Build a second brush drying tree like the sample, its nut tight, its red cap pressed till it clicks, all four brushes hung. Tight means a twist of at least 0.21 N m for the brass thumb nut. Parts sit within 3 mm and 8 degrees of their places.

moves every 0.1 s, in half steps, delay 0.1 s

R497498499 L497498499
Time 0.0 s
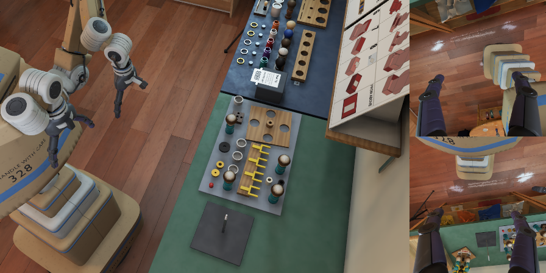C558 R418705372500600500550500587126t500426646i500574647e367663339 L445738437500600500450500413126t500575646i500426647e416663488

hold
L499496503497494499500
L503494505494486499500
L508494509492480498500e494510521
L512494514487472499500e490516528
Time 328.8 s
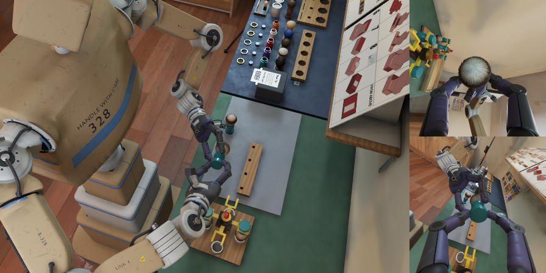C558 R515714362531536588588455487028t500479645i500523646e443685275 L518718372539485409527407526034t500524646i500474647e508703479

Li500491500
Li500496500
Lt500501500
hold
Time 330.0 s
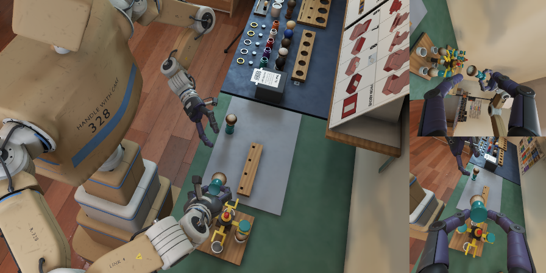C558 R514717340523573565597479489028t500479645i500523646e447667273 L515727396548511413516401496056t500537646i500464647e501698502

R501516432448520534500e553422544 L514538565566494483500e490456547
R501520432447522533500e554414556 L514538565567496485500e490460543
R502530434448524530500e552422564 L513538566568500486500e498456530
R500544435447524525500e555442576 L513538563567504489500
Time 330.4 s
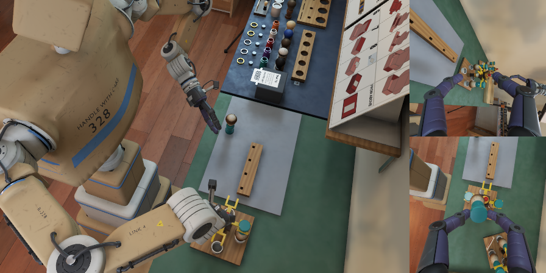C558 R514723325510595531597497478028t500479645i500523646e457650284 L519737411553546429505414449056t500537646i500464647e498689512

R500556442453520519500e550472572 L511538557565508493500e513442513
R502566456464516514500e542510556 L508536552558510497500
R500574467472512509500e535530546 L506534549557510499500
R497574481483506504500 L506534549554510502500
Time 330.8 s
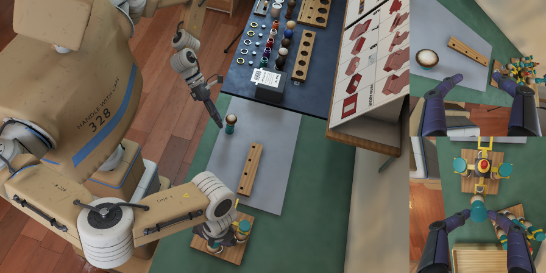C558 R515737314501600503594501466028t500479645i500523646e466650295 L521746423551571451497445417056t500537646i500464647e504676511

R496570491 L511534553554512502500
R496560498497500499500 L518536560557512506500e568416378
R497546499 L518536560559514509500e549458396
R496526501 L515532552554512510500e532492419
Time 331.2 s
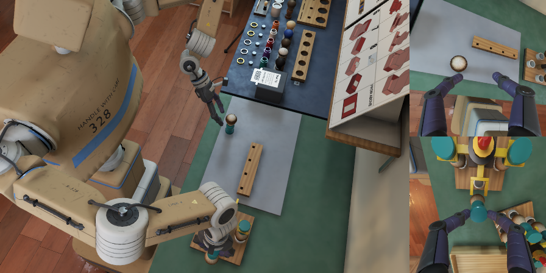C558 R515751313500600500594500465028t500479645i500523646e468658298 L525754435545586477487481403056t500537646i500464647e517661493

R496510501e501516502 L509524539542508508500e520508443
Re500516500 L503514522523504506500
R496498501t500529486i500457476 L498506508511502505500
L497498499504500502500
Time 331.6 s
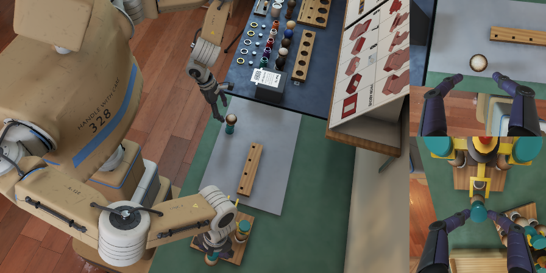C558 R515753313500600500594500465028t500479645i500523646e468660297 L526758441540591492483499402056t500537646i500464647e519662486

hold
hold
hold
hold
L493500497
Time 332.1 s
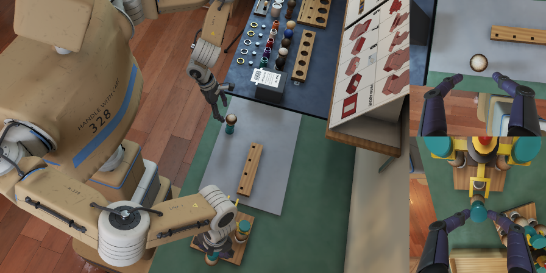C558 R515753313500600500594500465028t500479645i500523646e468660297 L526757441540591493483500401056t500537646i500464647e519662485

R496496498
hold
hold
R496498501
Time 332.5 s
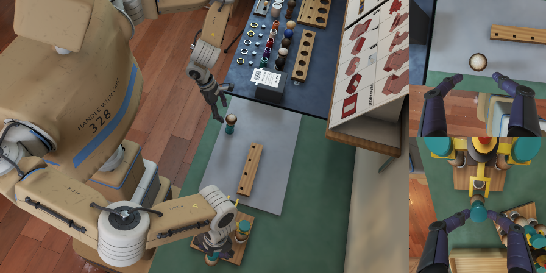C558 R515753313500600500594500465028t500479645i500523646e468660297 L526758441540591493483500401056t500537646i500464647e520662485

hold
hold
hold
hold
hold
L497496499
hold
L497496499
hold
L497496499
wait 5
R501498516499500496500 L505516497
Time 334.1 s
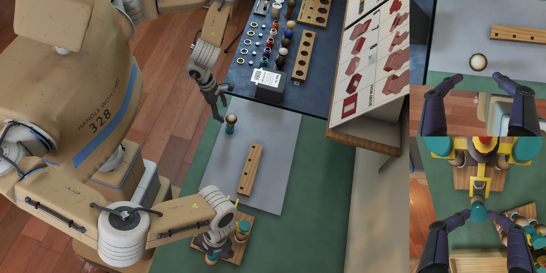C558 R515753313500600500594500465028t500479645i500523646e468660297 L526758441540591493483500401056t500537646i500464647e520662485

R505498533499500491500 L514536496
R507498536 L521550496
R508498531 L523554495
R509498528 L520546494e489546512
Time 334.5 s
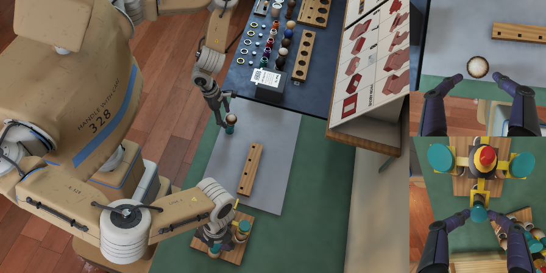C558 R517753320504600499594496465028t500479645i500523646e469661300 L531770440540591493483500401056t500537646i500464647e519670486

R508498526 L514534496e489538512
R505500518 L509526499
R502502511 L508520497
R501500504501500497500 L503510498
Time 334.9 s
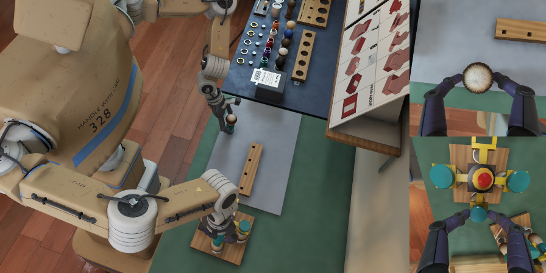C558 R519754324504600499594496465028t500479645i500523646e471662304 L534775439540591493483500401056t500537646i500464647e517676487

hold
hold
hold
Rt500515495i500476491 Lt500495500i500505500
Rt500501500i500499500
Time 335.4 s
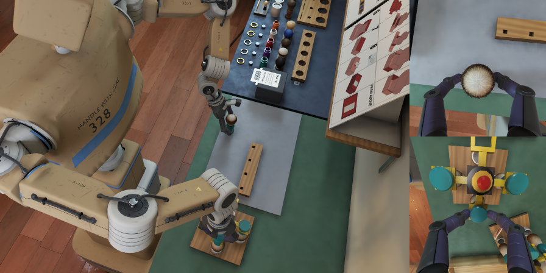C558 R519754324505600499594495465028t500479645i500524646e471662304 L534776439540591493483500401055t500536646i500464647e517677488

Rt500498500i500502500 Lt500495500i500505500
Rt500496500i500503500 Lt500494500i500505500
Rt500490500i500507500 Lt500494500i500505500
Rt500489500i500508500 Lt500494500i500505500
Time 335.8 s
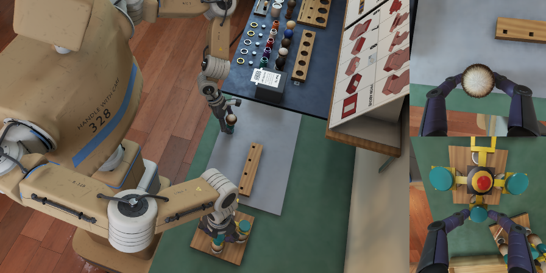C558 R519754324505600499594495465035t500476646i500527646e471662304 L534776439540591493483500401043t500529646i500470647e517677488

Rt500493500i500505500 Lt500494500i500505500
Rt500498500i500501500 Lt500494500i500505500
Lt500494500i500505500
Lt500497500i500505500
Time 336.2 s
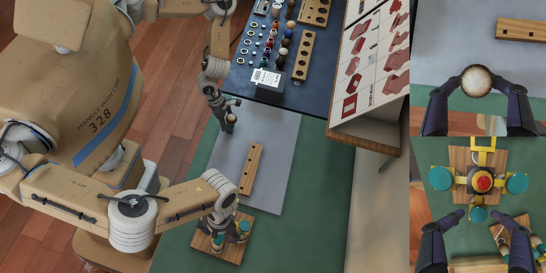C558 R519754324505600499594495465049t500467646i500532646e471662304 L534776439540591493483500401030t500522647i500475647e517677488

Lt500497499i500504499
Lt500494497i500509497
Lt500490496i500514495
hold
hold
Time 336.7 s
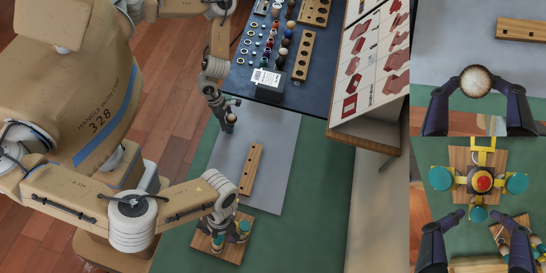C558 R519754324505600499594495465048t500467646i500532646e471662304 L534776439540591493483500401027t500521646i500477646e517677488

hold
R494476499 L497474499
R496454501503500501500 L497450495497500499500
R497446507520500494500 L496438476481494500500
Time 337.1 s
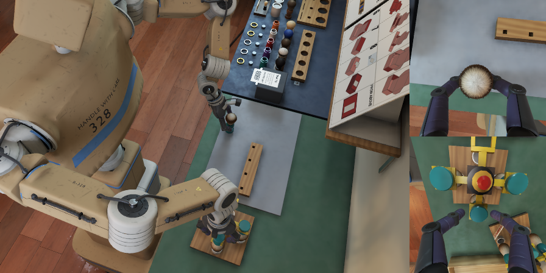C558 R519750324505600500594495465048t500467646i500532646e470659303 L534772439540591492483499401027t500521646i500477646e517674489

R499450513539500486500 L498438453462488504500
R501456516554500481500e443508411 L495438434446484509500
R503464519564500477500 L495440424438484512500
R503466522568500476500 L497440420436484516500
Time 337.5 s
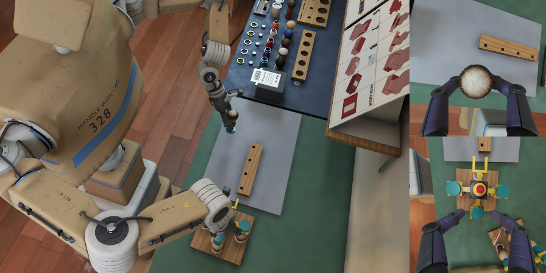C558 R520740328515594530593496464048t500467646i500532646e459660284 L533760428538587468493468405027t500521646i500477646e512671501

R503466522568498476500 L499440422437486520500
R504468521567498475500 L499442422436488523500
R505468523570500475500 L500440421434490527500e487516513
R505468523568500476500 L499440422436494530500e496518501
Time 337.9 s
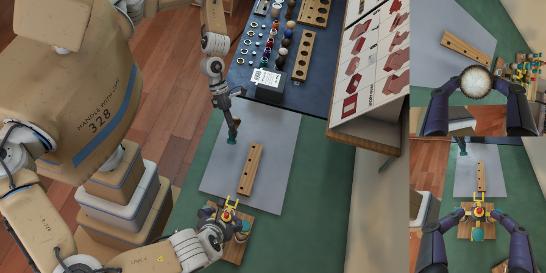C558 R522733335529565570593498463048t500467646i500532646e446674274 L533747409531570435511430430027t500520646i500477646e508674507

R507470524568498476500 L499444422439496531500
R507472524568498476500 L497446423441498534500
R505472526568498476500 L497446423443502538500
R503474527566498476500 L499446422444506539500
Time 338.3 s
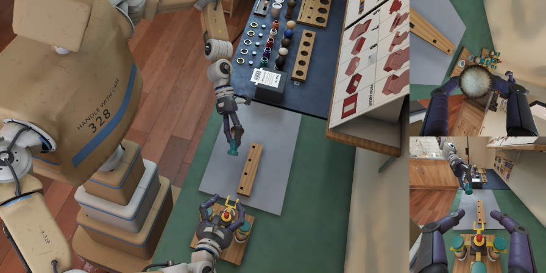C558 R524724341535512593594502465048t500467646i500532646e443691277 L533733389517537409536411471027t500520646i500477646e509681503

R503476527562498478500 L499444419446508541500
R503482522547500484500 L497448423450512540500
R501488516531500489500 L497452430455514537500
R497492509518500495500 L495462446466512528500
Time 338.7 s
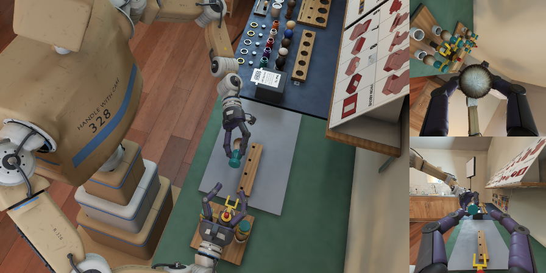C558 R526719345533478592594502467048t500467646i500532646e445703289 L533723374504508400558419496027t500520646i500477646e511693490

L496474464477508520500
L496486483t500492498i500511497
L497494495497500502500t500495499i500507498
Lt500496499i500506498
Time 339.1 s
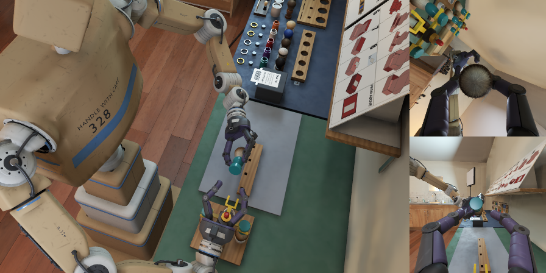C558 R525719345533472590594503467048t500467646i500532646e445705290 L532718367499493400568426504027t500520646i500477646e510697484

hold
hold
hold
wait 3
R502490518499502498500
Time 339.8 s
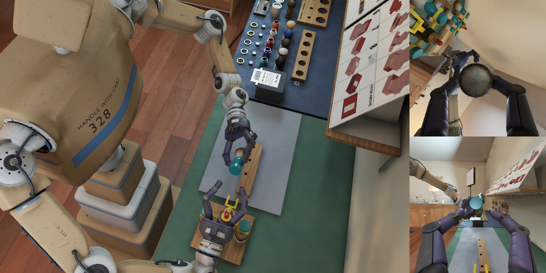C558 R525719346533472590594503467048t500467646i500532646e445705290 L533718367499493400568427504028t500520646i500476646e510697484

R505484537497504499500
R505482544497506499500
R507484539497506499500
R507486532
